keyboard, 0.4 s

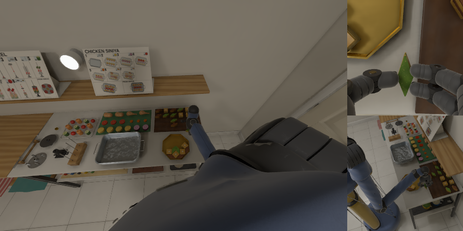R 137 880 532, 0 100 0, -3 0 100, 15, tips 0 -21 159, 15 16 160, -15 18 160. Base. Head -29 52. Camera 950, 0 79 62, 100 0 0

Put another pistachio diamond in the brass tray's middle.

> a29 s46 e7 x15
